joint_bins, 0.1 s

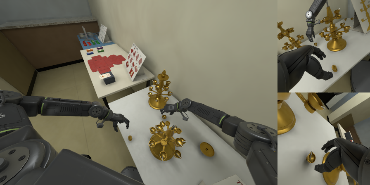R joints 69 23 -103 61 124 -37 -90, 570 -56 804, 23 4 -97, -14 99 1, 50, tips 13 8 104, 20 70 105, 5 70 105, -8 34 55, -18 33 50. L joints 78 79 -117 126 94 -24 -13, 323 199 883, -26 -22 -94, -64 77 0, 50, tips 13 -8 105, 20 -70 105, 5 -71 105, -8 -34 55, -18 -33 50. Torso joints 770. Base. Camera 130 27 1442, 66 22 -72, 32 -95 0

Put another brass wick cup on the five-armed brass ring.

128 128 128 128 127 129 130 159 128 128 128 128 128 128 128 128 128 128 128 128 128 128 128 128 128 128 128 128 128 128 158 128 128 128 128 128 128 128 128 128 128 128 128 128 128 128 128 128 128 128
